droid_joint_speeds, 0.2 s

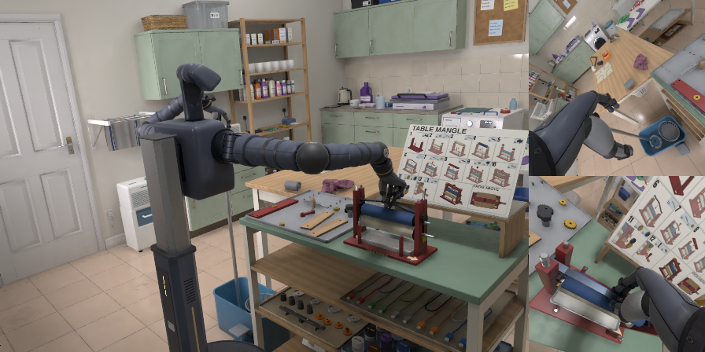R joints 73 94 -81 96 87 -53 6, 451 -556 167, -15 0 -99, 99 -6 -15, 0, tips 16 40 123, 24 52 124, 6 51 123, -10 43 56, -22 42 51. L joints 76 83 -38 128 86 -94 42, 411 345 388, 0 1 -100, -100 0 0, 75, tips 15 -2 125, 24 -92 125, 6 -92 126, -10 -40 66, -21 -40 59. Torso joints 778. Base. Camera -815 -1355 701, 63 73 -26, 74 -67 -8

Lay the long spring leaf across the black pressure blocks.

[0.00, -0.02, 0.01, -0.02, 0.00, -0.01, 0.00, 0.87, -0.005, -0.051, 0.003, 0.004, 0.049, 0.005, 0.000, 0.042, 0.008, 0.001, -0.011, 0.013, -0.002, -0.005, 0.006, 0.00, 0.00, 0.00, 0.00, 0.00, 0.00, 0.00, 0.22, 0.000, 0.000, 0.000, 0.000, 0.000, 0.000, 0.000, 0.000, 0.000, 0.000, 0.000, 0.000, 0.000, 0.000, 0.000, 0.000, 0.000, 0.000, 0.00]
